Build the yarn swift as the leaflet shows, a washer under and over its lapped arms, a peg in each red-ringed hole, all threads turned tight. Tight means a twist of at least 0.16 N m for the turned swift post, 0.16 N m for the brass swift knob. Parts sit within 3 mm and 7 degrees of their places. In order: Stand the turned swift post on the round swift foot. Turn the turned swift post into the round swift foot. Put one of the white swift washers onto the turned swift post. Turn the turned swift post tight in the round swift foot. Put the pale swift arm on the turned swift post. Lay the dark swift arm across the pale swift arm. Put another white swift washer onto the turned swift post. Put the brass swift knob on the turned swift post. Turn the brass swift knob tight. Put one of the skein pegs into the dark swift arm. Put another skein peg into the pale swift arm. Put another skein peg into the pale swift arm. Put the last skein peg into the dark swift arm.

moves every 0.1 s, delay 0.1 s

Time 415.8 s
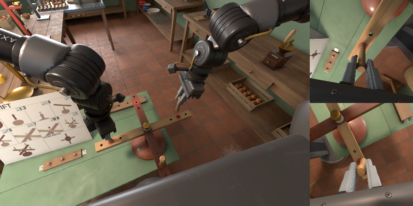C553 R525605330474596496483499599019e601514332 L454614296486599491564501423019e411515300

hold
L500500500500500500521
L500499500
L500493500
L500485500
L500481499
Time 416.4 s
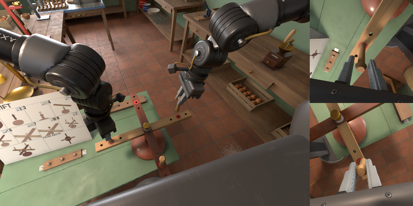C553 R525605330474596496483499599019e601514332 L454613296486599491564501423041e410513299

L499481501500501500500
L496481509500502500500
L492481521500504500500
L486491537499508500500
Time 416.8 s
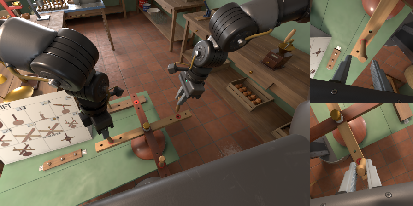C553 R525605330474596496483499599019e600514333 L453605299486599491562502422040e408507296

L481504549499511500500e497505502
L478516555500512500500e501512507
L477522557500512500500e504516510
L478526555500512500500e508520512
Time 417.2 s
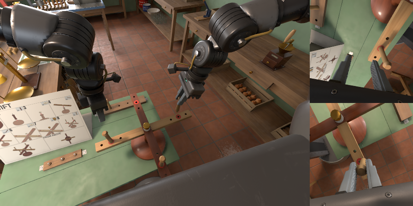C553 R525605330474596496483499599019e601514332 L446607318485599492550500413040e408511298

L478528554501512501500
L480530552501511501500
L480532551501511500500
L480534551501511500500
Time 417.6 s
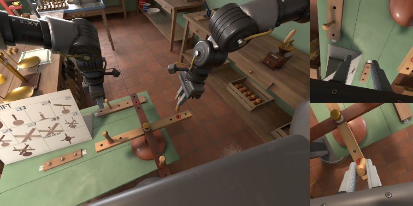C553 R525605330474596496483499599019e600514332 L437618339484598493536500407040e414521303

L480537549501511500500e519542516
L483540547501510501500e522551515
L484542542501509501500e526558513
L488539531501507501500e525552509
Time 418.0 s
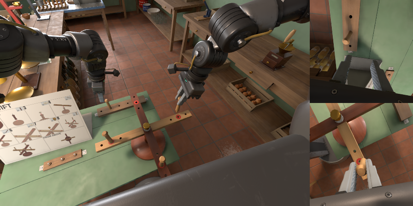C553 R525605330474596496483499599019e601514332 L430633358483599495522499403040e423541309

L493532518501505500500e518539504
L497519508
L499508503
hold
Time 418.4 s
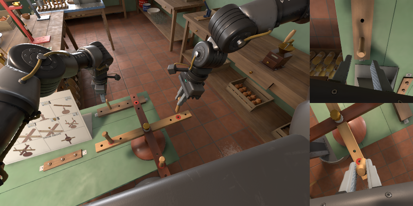C553 R525606330474596496483499599019e600515333 L427644365483599497517500401040e428552310

hold
hold
R506508494499500499500
R510515489498500499500
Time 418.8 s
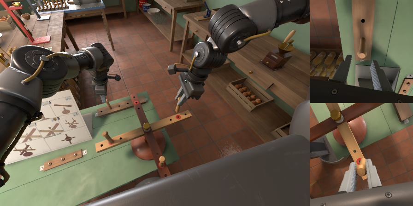C553 R525606330474596496483499599019e601515333 L427644366483599497517500401040e428552310

R508515490
R502510496
R497507500
R496506500
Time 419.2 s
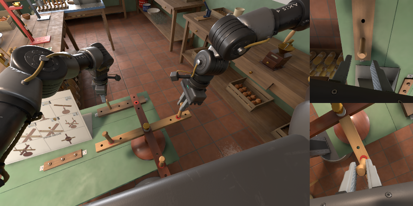C553 R527611327475597495483501599019e601519334 L427644366483599497517500401040e428552311

R498505500
R501504500
R501505499
R499506499
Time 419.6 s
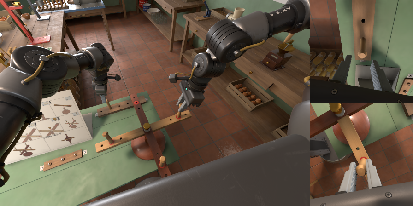C553 R527613327475597495483501599019e601520335 L427644366483599497517500401040e428552311

R499506499
R499505500
R500503500
hold
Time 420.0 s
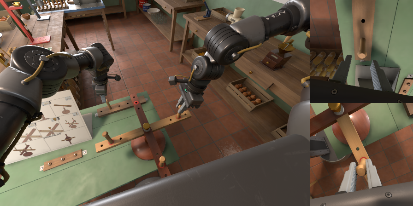C553 R527616327475597495483501599019e600522336 L427644366483599497517500401040e428552310

hold
R500500500
hold
L500501500
L501508500
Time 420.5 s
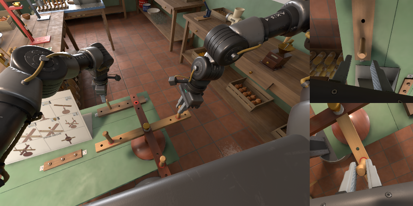C553 R527616327475597495483501599019e600522336 L427644366483599497517500401040e428552311

L502515500500500501500e508518501
Re499496498 L501518500
R500500500500499500521 L501516500
L500514501
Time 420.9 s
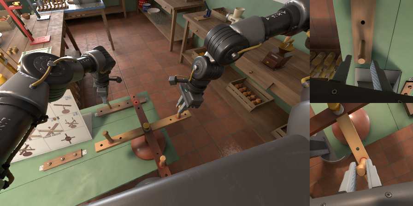C553 R527615327474597495483501599019e599520335 L427649365482598497517500401040e431558310

L500514500
L500509500
L500503500500500500470
hold
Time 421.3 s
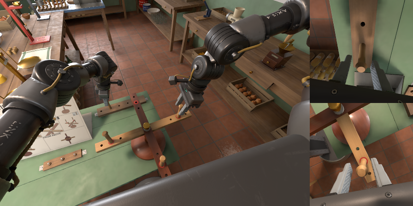C553 R527615327475597494482501598040e600520335 L427654366482598497517500401040e433561310

hold
hold
hold
hold
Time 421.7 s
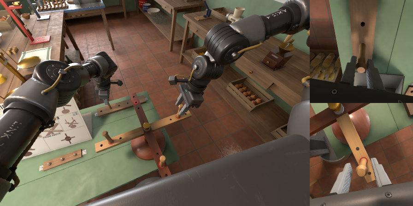C553 R527615327475597494482501598040e600520335 L427654366482598497517500401020e433561310

R500499500 L500498500
R500492500 L500488500
R500485499 L500475499
R500482499 L504466498
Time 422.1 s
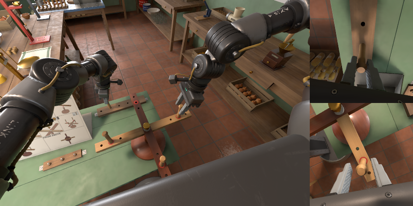C553 R527612327475597494482501598040e600518334 L427649366482598497517500401020e431557310

R502481499500500500506 L510461495
R511476503 L522457491
R525471507500501500521 L532453487
R543472513 L541452484e505458496
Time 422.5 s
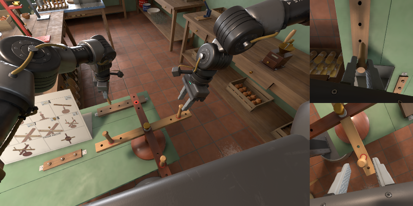C553 R532603328475597495483501598061e608514328 L435632363482598498517501401020e429542310

R556478515501500500509 L546454481e513458495
R553490514 L549458480e521458493
R542500512e534522478 L550461480e526462493
R523504507 L550465481499500499500e530465490
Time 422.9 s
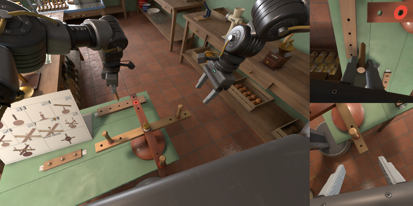C553 R551597334474596496483500599070e626519316 L454615356482598498517501401020e435526308

L548469481e531470490
L541478483
L533487485
L520494491
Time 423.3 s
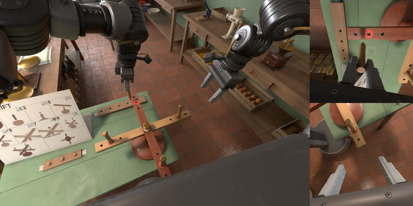C553 R553598335474597495483500598070e628521315 L471605349483598497517500401020e446517305

L509498497
hold
L500500501
hold
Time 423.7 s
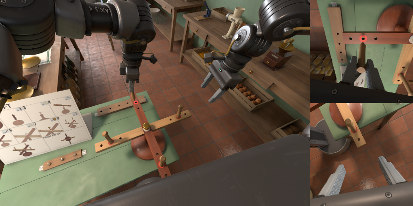C553 R553598335475597495483500599070e628521315 L474605348483599497517500401020e447517304

hold
hold
hold
L505508501
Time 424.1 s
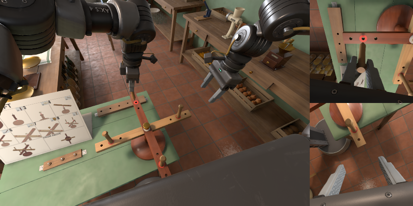C553 R553598335475597495483500599070e628521315 L474605348483599497517500401020e447517304

L509514502501500501500
L507514501
L501509500
L497507499
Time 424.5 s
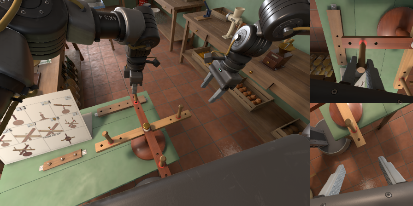C553 R553598335475597495483500599070e627521315 L476609349482598498517501401020e450520305

L496507498
L497506499
R500500500 L499505500
L501505500
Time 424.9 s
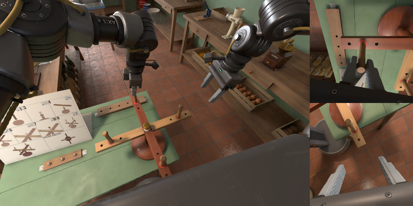C553 R553598335475597496483500598070e628521315 L475612348482598498517501401020e449522306

L502505499
L501505499
L499505500
L499504500
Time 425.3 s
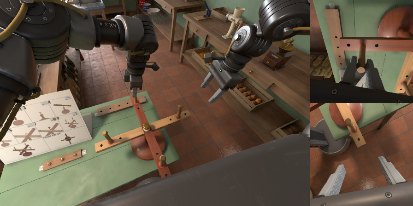C553 R553598335475597495483500599070e628521315 L475614348482598498517501401020e449523306

hold
hold
hold
L500500500500501500520
L500499500
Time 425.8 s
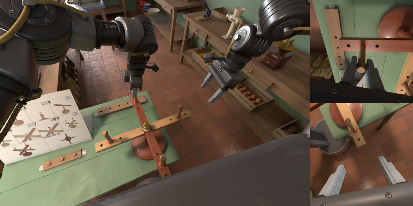C553 R553598335475597495483500599070e628521315 L475615348482598498516501401020e449524306

L500492500
L500485499
L499482499
L497480499500500500507
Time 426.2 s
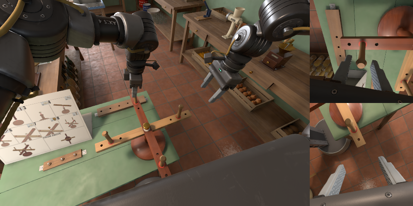C553 R553598335475597495483500599070e628521315 L475610348482598498516501401040e449520305

L487476500
L474472500500499500515e481472491
L456473499e466470490
L443478498499500500509e456476490
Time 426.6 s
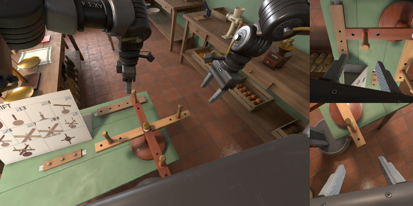C553 R553598335474597495483500598070e627521315 L466600348482598498516501401062e441511302

L444490498e457487493
L456500498
L476503499
hold
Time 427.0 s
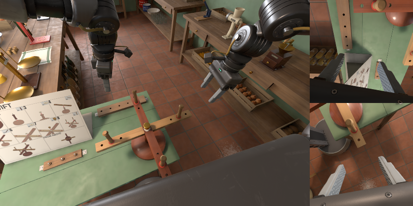C553 R553598335475597495483500599070e628521315 L448598347483598497516500401070e428507300

L501500500
hold
hold
hold
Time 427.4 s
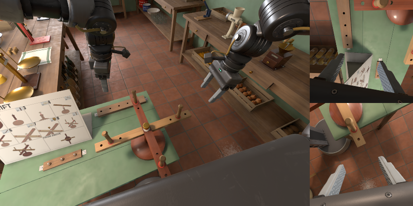C553 R553598335475597496483500599070e627521315 L448598347482598497516500401070e427507300

hold
L499500500
hold
hold
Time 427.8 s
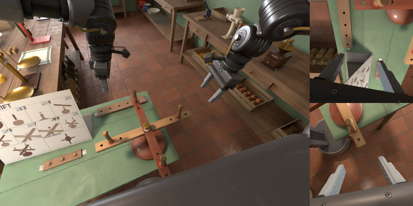C553 R553598335475597495483500599070e628521315 L448598347482598497516500401070e427507300

hold
hold
hold
hold
hold
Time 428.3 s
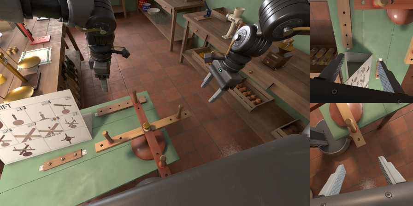C553 R553598335475597495483500599070e628521315 L448598347482598497516500401070e428507300

hold
hold
hold
hold
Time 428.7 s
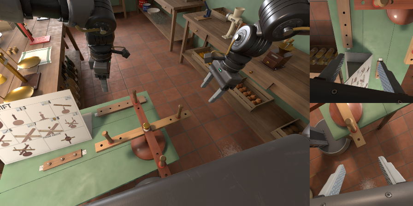C553 R553598335475597495483500599070e628521315 L448598347482598497516500401070e427507300

hold
hold
hold
hold
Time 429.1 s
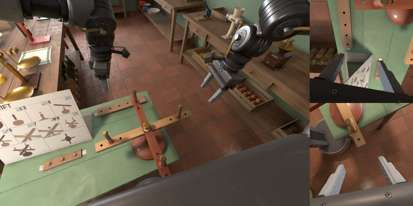C553 R553598335475597495483500599070e628521315 L448598347482598497516500401070e427507300

done
